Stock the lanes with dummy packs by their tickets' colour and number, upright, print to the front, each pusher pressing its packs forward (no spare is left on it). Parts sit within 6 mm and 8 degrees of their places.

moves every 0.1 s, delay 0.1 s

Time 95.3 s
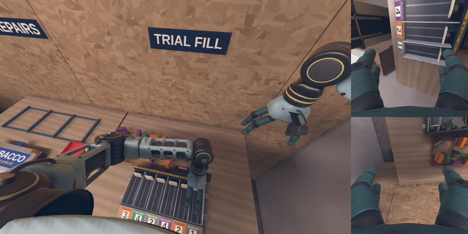C549 R573585309500600500405500530112t519434631i519566631m481566631r481434631e619543248 L519651279491592462520539590112t519566631i519434631m481434631r481566631e447599301 E517549

L494501507502494501500t500488500i500512500m500512500r500487500
L489503515504487502500t500488500i500512500m500512500r500488500
L486505521505482503500t500488500i500511500m500511500r500488500
L483507526507478503500t500488500i500511500m500511500r500488500
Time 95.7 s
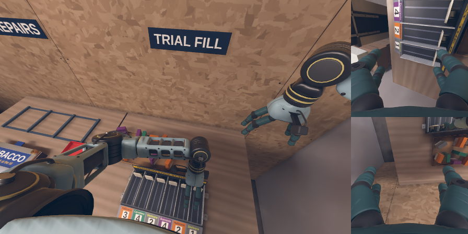C549 R573585309500600500405500530112t519434631i519566631m481566631r481434631e618543248 L517651282493593464511537592093t519554631i519445631m481445631r481555631e445599302 E517549

L482507527507477503500t500488500i500511500m500511500r500488500
L481507528508477503500t500489500i500511500m500511500r500488500
L481507528508476503500t500488500i500511500m500511500r500488500
L482507528508476503500t500488500i500511500m500511500r500488500
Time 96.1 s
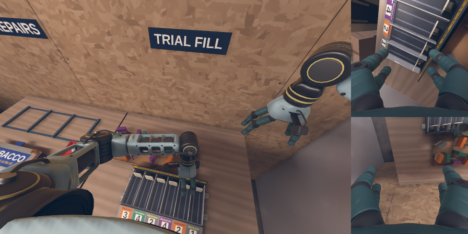C549 R573585309500600500405500530112t519434631i519566631m481566631r481434631e619543248 L512654291499595470485529594067t519540631i519457631m481457631r481541631e437598302 E517549

L482507528507476504500t500488500i500511500m500511500r500488500
L482506528507477504500t500490500i500512500m500512500r500488500
L482507528508477504500t500495500i500511500m500511500r500495500
L482507527508476503500t500496500i500506500m500506500r500495500
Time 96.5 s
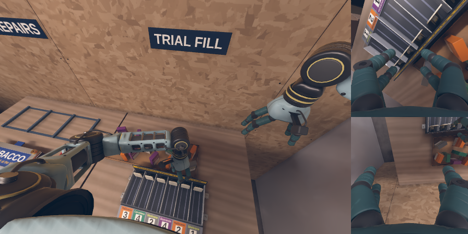C549 R573585309500600500405500530112t519434631i519566631m481566631r481434631e619543248 L506656302502598478458520588040t519526631i519470632m481470632r481528631e430597301 E517549

L483507527508476503500i500502499m500502499
L482506527508476503500t500493499i500508498m500508498r500490498
L482506528508476504500t500499500i500502500m500502500r500498500
L483507528508476503500t500501500i500501500m500501500
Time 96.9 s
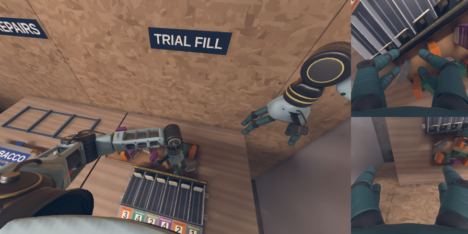C549 R573585309500600500405500530112t519434631i519566631m481566631r481434631e619543248 L500659311503599488434511574028t519521631i519477631m481477631r481522631e425596300 E517549

L483508528507477503500
L484510525507479503500
L486513521506482503500
L491515513504487502500
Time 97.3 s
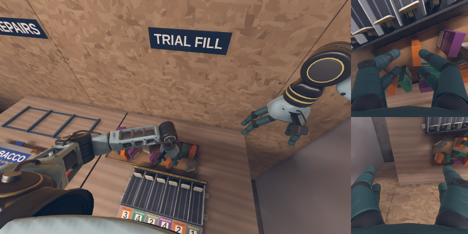C549 R573585309500600500405500530112t519434631i519566631m481566631r481434631e619543248 L495662321501600497416503555031t519523631i519476631m481476631r481523631e422595299 E517549

L495515507503493501500
L498510502
L499505500
hold
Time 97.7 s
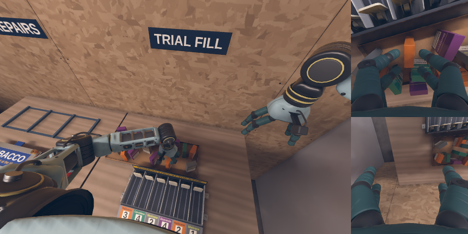C549 R573585309500600500405500530112t519434631i519566631m481566631r481434631e619543248 L493666324500600500412500547031t519524631i519476631m481476631r481523631e422596298 E517549

L500500499500500500500
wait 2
L500505500
L501510500500501500500
L501516500
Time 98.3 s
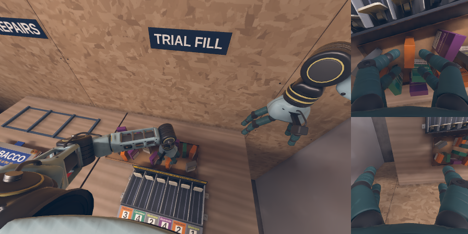C549 R573585309500600500405500530112t519434631i519566631m481566631r481434631e619543248 L493667324500600500412500547031t519524631i519476631m481476631r481523631e423597298 E517549

L500517499t500495500i500505500m500505500r500495500
L499513499
L499507499t500495500r500494500
Lt500499500i500501500m500501500r500498500
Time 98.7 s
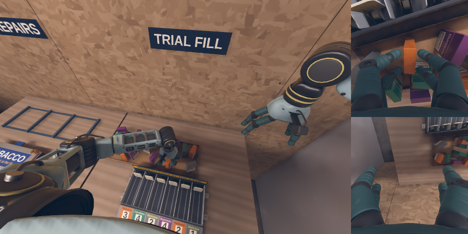C549 R573585309500600500405500530112t519434631i519566631m481566631r481434631e619543248 L493672324500600500412500548025t519520631i519479631m481479631r481520631e424598297 E517549

Lt500495499i500506499m500506499r500493498
L500495499t500497500i500504500m500504500r500497500
L500489499t500497499i500504499m500504499r500495499
L500474499t500495498i500508497m500508497r500491497
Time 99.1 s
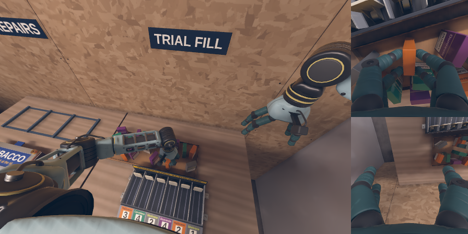C549 R573585309500600500405500530112t519434631i519566631m481566631r481434631e619543248 L493672324500600500412500548019t519517631i519482631m481482631r481517631e424598297 E517549

L500460499t500493497i500511496m500511496r500488495
L499445499
L498438498500501500500
L494442495500505500500r500490496
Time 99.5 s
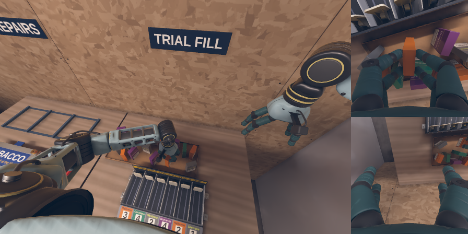C549 R573585309500600500405500530112t519434631i519566631m481566631r481434631e619543248 L493659324500600500412500548017t519516630i519483631m481482631r481516631e422595298 E517549

L489453492499509500500
L481471486498515500500
L475485482497520500500
L471495478497523500500e471483492
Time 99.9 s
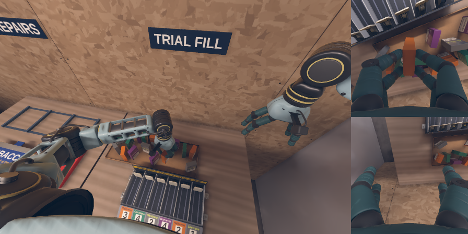C549 R573585309500600500405500530112t519434631i519566631m481566631r481434631e619543248 L489644322501600499418501558017t519516630i519483631m481482631r481516631e416590300 E517549

L469499477497525499500
L469500477497525499500
L469501477497525499500
L470501476497525499500
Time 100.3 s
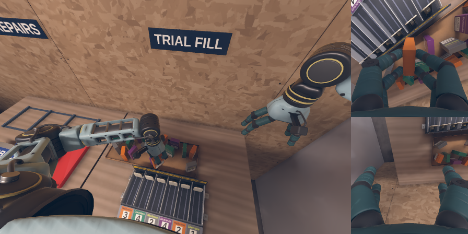C549 R574585309500600500405500530112t519434631i519566631m481566631r481434631e619543248 L478644313501600496441504581017t519516630i519483631m481482631r481516631e404583296 E517549

L470501477497525499500
L470501477497525499500
L469501477497525499500
L469501476498525499500
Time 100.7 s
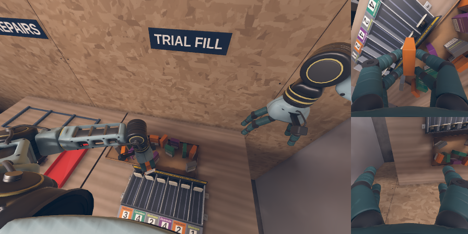C549 R574585309500600500405500530112t519434631i519566631m481566631r481434631e619543248 L469644307501600493464507593017t519516630i519483631m481482631r481516631e397578291 E517549

L469501476498525499500
L470501476498525500500
L470500477497524500500
L471500478497524500500
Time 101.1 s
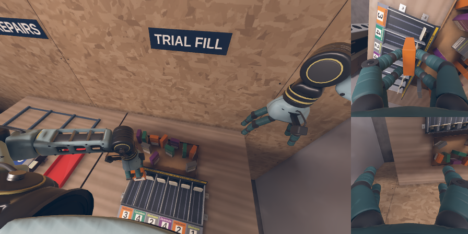C549 R574585309500600500405500530112t519434631i519566631m481566631r481434631e619543248 L459645299500600491493509599017t519516630i519483631m481482631r481516631e389569285 E517549

L472500479497522499500
L478501483498518499500
L485500488499513499500
L492500493499507500500
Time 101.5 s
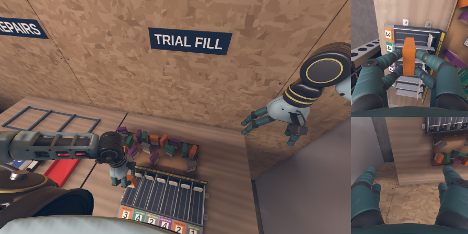C549 R574585309500600500405500530112t519434631i519566631m481566631r481434631e619543248 L449645292498599488519512597017t519516630i519483631m481482631r481516631e384559279 E517549

hold
hold
hold
hold
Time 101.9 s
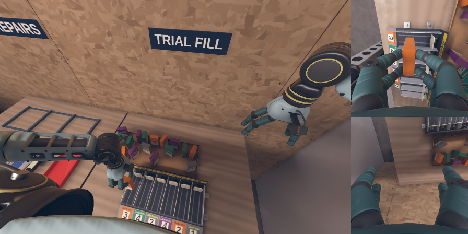C549 R574585309500600500405500530112t519434631i519566631m481566631r481434631e619543248 L448645292497599488522513597017t519516630i519483631m481482631r481516631e383558278 E517549

hold
hold
hold
L501500498
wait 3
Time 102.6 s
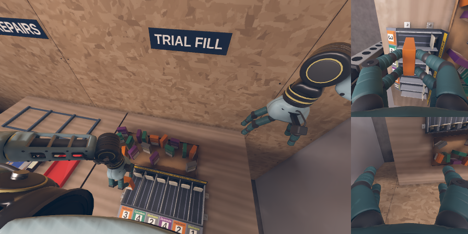C549 R574585309500600500405500530112t519434631i519566631m481566631r481434631e619543248 L449645292497599488521513597017t519516630i519483631m481482631r481516631e384559278 E517549

L500504497
L500511495
L499522492499500500500
L498532488
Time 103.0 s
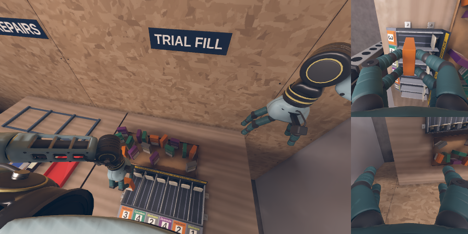C549 R574585309500600500405500530112t519434631i519566631m481566631r481434631e619543248 L449647291497599488521513597017t519516630i519483631m481482631r481516631e384559279 E517549

L497540485499500501500
L497543483t500495499m500511496r500490497
L497540484
L497533486
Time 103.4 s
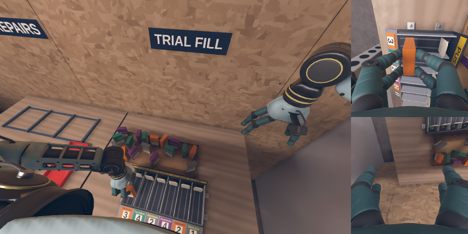C549 R574585309500600500405500530112t519434631i519566631m481566631r481434631e619543248 L448661286497599486521514597017t519516631i519483631m481483631r481516631e385566279 E517549

L498523490
L499514494t500496498i500508497m500508497r500492497
Lt500499499i500503499m500503499r500497499
Lt500501500i500499500m500499500r500501500
